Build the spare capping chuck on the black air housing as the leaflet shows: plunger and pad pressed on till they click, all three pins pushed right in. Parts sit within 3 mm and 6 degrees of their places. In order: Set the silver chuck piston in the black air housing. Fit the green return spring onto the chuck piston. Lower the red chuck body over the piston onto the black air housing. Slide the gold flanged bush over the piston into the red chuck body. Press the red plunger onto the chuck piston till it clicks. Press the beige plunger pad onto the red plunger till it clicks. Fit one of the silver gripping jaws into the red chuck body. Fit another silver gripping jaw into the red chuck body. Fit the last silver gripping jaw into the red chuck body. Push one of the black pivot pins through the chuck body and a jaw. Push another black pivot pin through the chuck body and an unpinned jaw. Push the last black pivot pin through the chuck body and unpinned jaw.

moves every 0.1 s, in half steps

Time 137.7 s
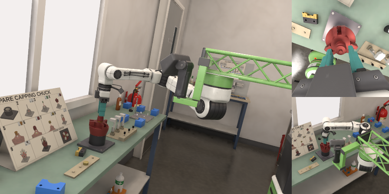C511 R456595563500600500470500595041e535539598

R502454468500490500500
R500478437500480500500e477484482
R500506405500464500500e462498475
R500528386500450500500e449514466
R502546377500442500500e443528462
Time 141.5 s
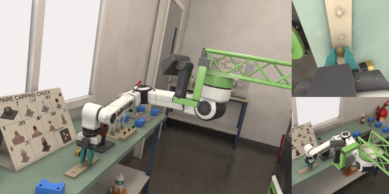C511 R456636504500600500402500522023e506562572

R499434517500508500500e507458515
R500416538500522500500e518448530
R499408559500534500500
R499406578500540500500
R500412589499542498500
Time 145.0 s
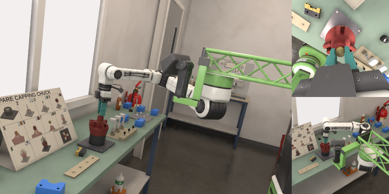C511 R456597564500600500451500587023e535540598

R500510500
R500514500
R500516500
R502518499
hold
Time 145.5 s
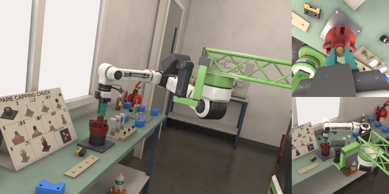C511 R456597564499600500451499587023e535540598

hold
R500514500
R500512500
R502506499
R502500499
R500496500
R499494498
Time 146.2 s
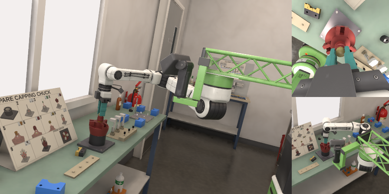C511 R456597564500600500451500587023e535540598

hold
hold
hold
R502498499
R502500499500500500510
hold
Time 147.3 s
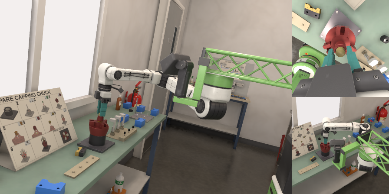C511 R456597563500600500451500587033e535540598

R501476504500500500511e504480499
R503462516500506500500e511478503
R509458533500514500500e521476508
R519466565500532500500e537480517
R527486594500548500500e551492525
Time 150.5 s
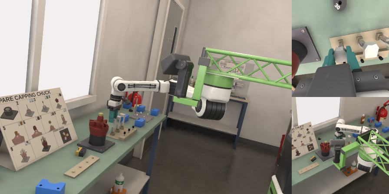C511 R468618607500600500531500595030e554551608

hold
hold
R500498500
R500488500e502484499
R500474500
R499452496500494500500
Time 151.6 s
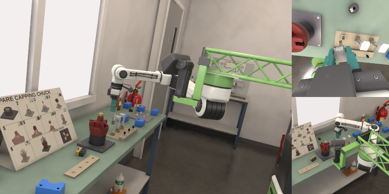C511 R467598601500600501492499600030e553539607

R487440447500426500500
R486444444500426500500
R486448437500426500500
R485452435500426500500e472480484
R484458432500426500500e467482482
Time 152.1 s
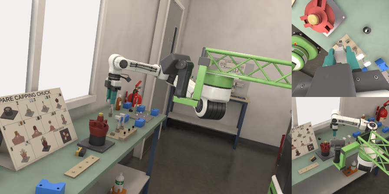C511 R463584586499600501432499573030e547534603

R481466430499428498500e468486481
R482486434498438501500
R486504444500452500500
R492518465500472500500
R496520482500488500500
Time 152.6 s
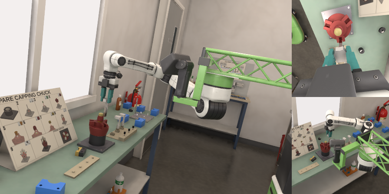C511 R458581571500600500405499532030e539534600

R501514497
R500504500
hold
R500500500
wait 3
R500502500
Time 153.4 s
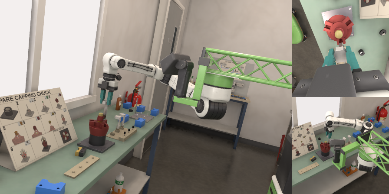C511 R458583571499600500405499531030e539536600

R500506500499500498500
R500508500
R500508500
R498504501
R496502499
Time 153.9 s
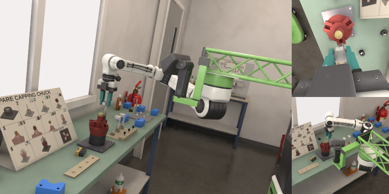C511 R458585571501600500405501531030e538536600

hold
R498502501
R500502500
R500504500
R501508497
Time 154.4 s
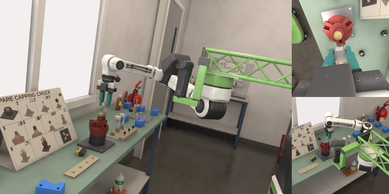C511 R458586571501600500405501531030e538537600

R501510497
R501510497
R501510497
R499510498
R500510500e500498500
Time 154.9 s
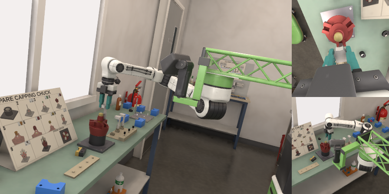C511 R458589570500600500405500531030e538539600

R500510500
R502510499
hold
R500502500500500500511
hold
hold
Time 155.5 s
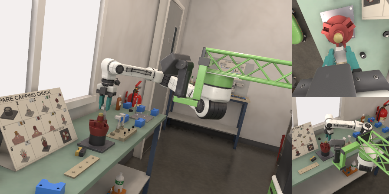C511 R458591570500600500405500531030e538539600

hold
hold
hold
hold
hold
R502488499
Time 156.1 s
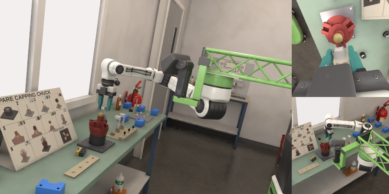C511 R458591570500600500405500531041e538539600

R502476499500500500503
R500458500
R500446506500498500500
R506450525500486500500
R514468550500472500500e527484510
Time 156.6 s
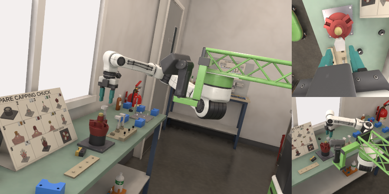C511 R459580574500600500403500525044e539535600

R522488573500452500500
R526504584500436500500
R525518589500430500500
R525524589500428500500e534530520
R524530587500428500500e535526518
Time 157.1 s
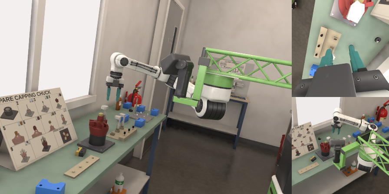C511 R465583596500600500405500468044e548539605

R524536585500428500500e535528516
R523542581500428500500e530530513
R522546579500426500500
R521552575501426502500
R520558567501430502500
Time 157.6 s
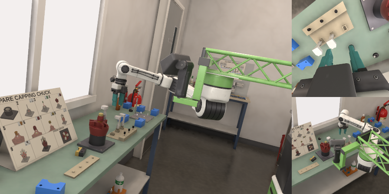C511 R471594615500600500439500420044e556548608

R516564554500442500500e516534505
R511562539500456500500
R506548519500476500500
R504532507503490501500
R501514502503498501500
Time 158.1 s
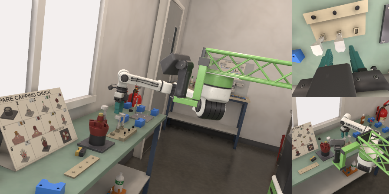C511 R474607623500600500469500405044e558556609

R500504500
hold
hold
R500504500
R500510500
R500520500
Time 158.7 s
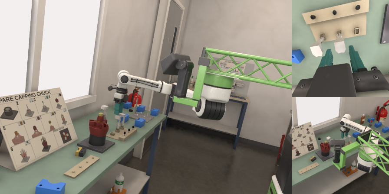C511 R474609623500600500469500405044e558557609

R500528500
R500534500
R500534500
R500524500
R502516499498502501460e504500501
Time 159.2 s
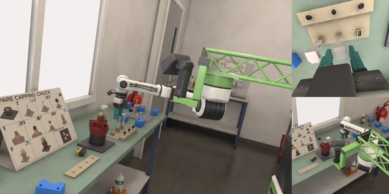C511 R473617623500600500469500405044e558561609

R502508499498502501460e504498501
R500502500500500500460
hold
R500498500
hold
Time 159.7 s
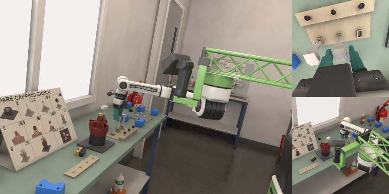C511 R474618623500600500468500405039e558561609

R500498500500500500460
hold
R500498500
R502488499
R502474499500502500500
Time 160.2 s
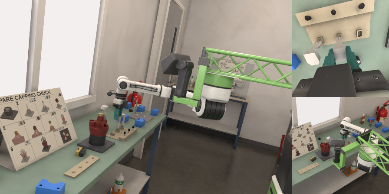C511 R474617623500600500468500405030e558561609

R498450494500506500500
R494434489500514500500
R487428473500536500500
R482434459500560500500e482462497
R475440449500576500500
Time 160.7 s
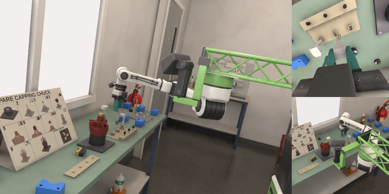C511 R472604620500600500451500413030e556553609

R469446445500582500500
R463452440499584498500e463466485
R461456439499584498500
R457458440500584500500
R453462442500584500500
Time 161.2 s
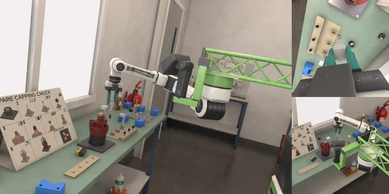C511 R463591605500600500405500469030e546545605

R453466440500584500500e449470473
R453468440500586500500e450468470
R453470440500586500500e449476468
R454474437500584500500e453478467
R460476431500584500500e455476466
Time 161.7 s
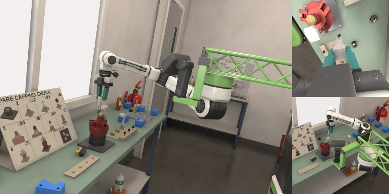C511 R450583589500600500410500543030e533538597

R467480427500584500500e462478468
R481484424500584500500e475482477
R497492421500582500500e484484484
R515502425500570500500e499490496
R525512435498552501500e506498504
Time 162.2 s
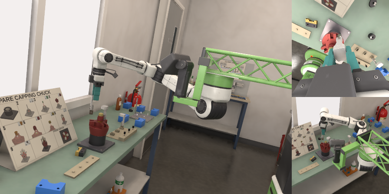C511 R445579568500600501467499595030e527534592

R522520459498528501500e506504506
R510522480498512501500
R504514494
hold
hold
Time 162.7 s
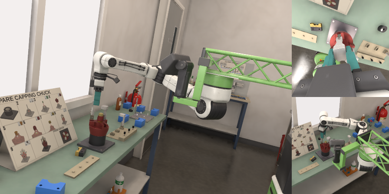C511 R448583562499600500480500598030e528535593

hold
R500500500501500497500
R500504500
R500508500502498499500
R501508502
R502504499
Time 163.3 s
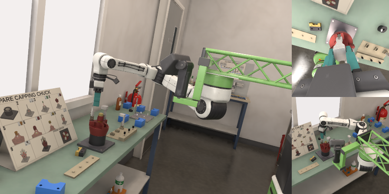C511 R448585562500600501480499598030e528536593

R501502496
hold
R503502495499500498500
hold
R502506499
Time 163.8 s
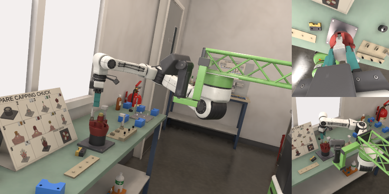C511 R448585562501600501480499598030e527536593

R500508500
R501510502
R503508501
R503510501
R503510501
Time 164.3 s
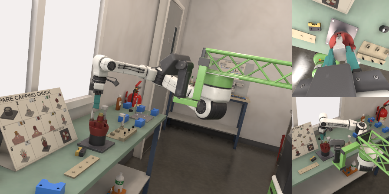C511 R448588562500600501480499598030e528538593

R501512502
R500510500
R500510500
R500508500
hold
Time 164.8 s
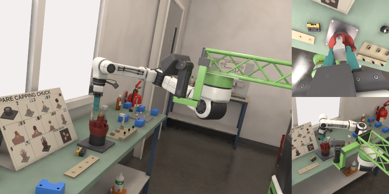C511 R448591562501600501480500598030e528539593

R502500499500500500511
hold
hold
R500500500
hold
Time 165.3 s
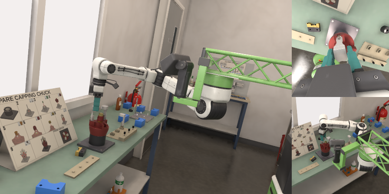C511 R448591562501600501480500598039e528540594

hold
hold
hold
hold
R500490500
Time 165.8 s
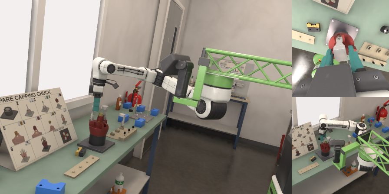C511 R448591562501600501480500598041e528540593

R500478500500500500503
R502460499e501472496
R503448503e503464495
R510452524500502500500
R518466549500506500500
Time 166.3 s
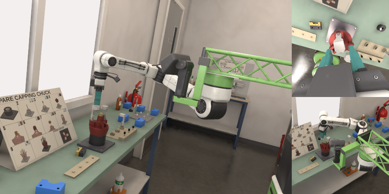C511 R449582564501600501480500598044e529534593

R528482577500512500500
R536494596500516500500e556498534
R543508610500520500500e561502537
R544514614500522500500e560508535
R544522614500524500500e557516532
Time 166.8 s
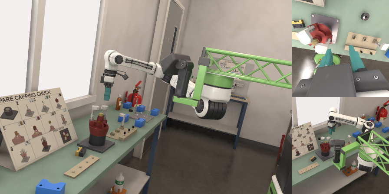C511 R459581588501600500495500600044e543534601

R544526614500524500500e551518527
R543530612500522500500e550520524
R541534611502522499500e544522519
R541542611502522499500e539526517
R542546606500522500500e534526514
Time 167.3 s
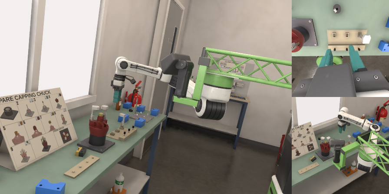C511 R470589618501600500516500599044e555540607

R540552601500522500500e525530511
R535556594500520500500e520536508
R526558573502516499500e510534505
R521556550503510501500e508530506
R510546524e503522503
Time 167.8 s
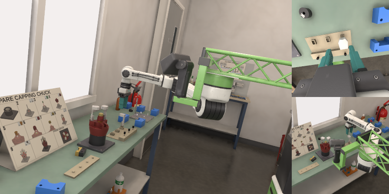C511 R479604639501600500531500595044e559548609

R503528509e501512502
R500514500500500500500e496512501
Re498502501
hold
hold
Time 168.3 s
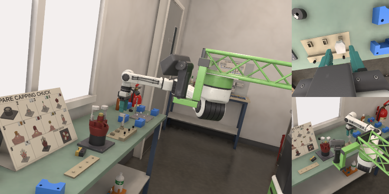C511 R479608640501600500531500595044e559550609

hold
hold
R500504500
R500510500
R500520500
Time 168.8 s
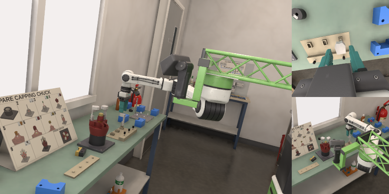C511 R479610640501600500531500595044e559551609

R500530500
R499534498
R500532500
R502524499501500502500
R502516499501500502460
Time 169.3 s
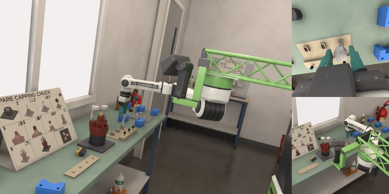C511 R479617640500600500531500595044e559555609

R500506500500500500460
R500502500500500500460
R500500500500500500460
hold
hold
R500496500
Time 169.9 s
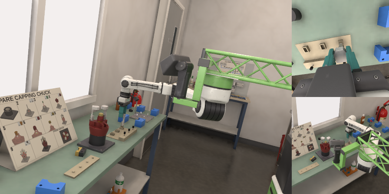C511 R479618640500600500531500595030e559556609

R500486500
R501472497
R500448494
R498426486500502500500e500454500
R492414456500510500500e502446499
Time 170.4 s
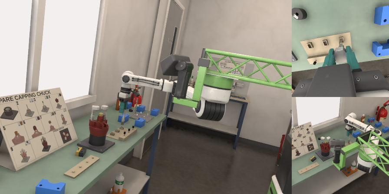C511 R479610639500600500531500595030e560551609

R489412422500516500500e508448499
R489422396500520500500e510454499
R493432384500522500500e506460498
R497446377499522498500e503462495
R500450372497522499500e496462493
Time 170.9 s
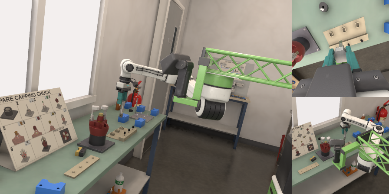C511 R476589613500600501548499588030e562539609

R503458368497524499500e493464492
R503462368498524501500e486466490
R498468366500524500500e472464484
R490472367499524498500e457464478
R470480371497522499500e433470469
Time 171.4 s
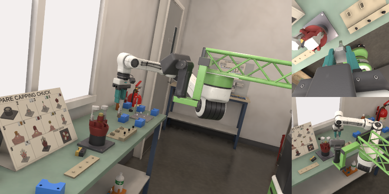C511 R475580579500600501565499576030e556529605

R450488382498522501500e420478463
R438504407498516501500e415492461
R439514436500510500500
R457520466500506500500
R480520484
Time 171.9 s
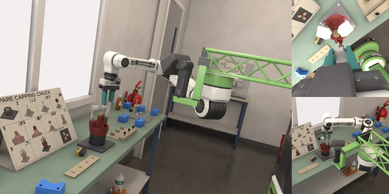C511 R462581558501600501574499567030e538527597

R495514497
hold
R500500500
hold
hold
R500500500498500501500
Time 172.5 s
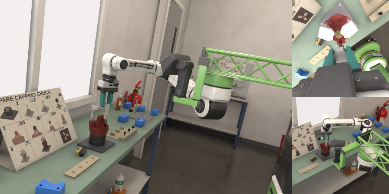C511 R461583557500600501574499567030e537528597

R500504500
R498508501498500501500
R500508500
R501504502
R503500503
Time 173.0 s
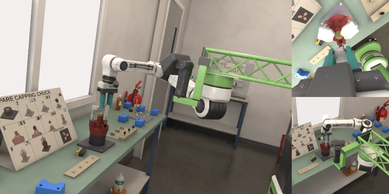C511 R461585558500600499574500567030e537530597

R503500503
R505500503
R503502501
R500504500
R498508501
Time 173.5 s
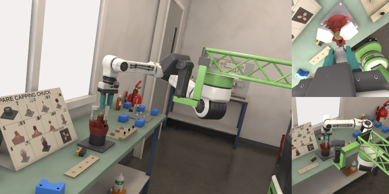C511 R461586558500600499574501567030e538530598

R498508501
R498510501
R500510500
R500512500
R500512500
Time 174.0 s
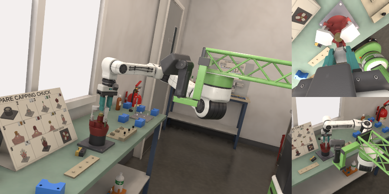C511 R461589558500600499574500567030e537532598

R499510498
R501510497
R502508499
hold
R500500500500500500511
hold
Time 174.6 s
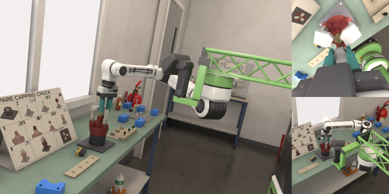C511 R461591558500600499574501567030e537534598

hold
hold
hold
hold
hold
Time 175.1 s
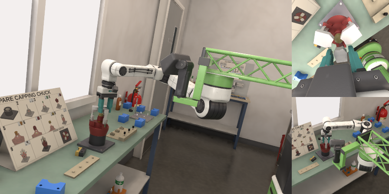C511 R460591558500600499574500567041e537534598

hold
hold
R500488500
R500476500500500500482e503482497
R500458500e507470496
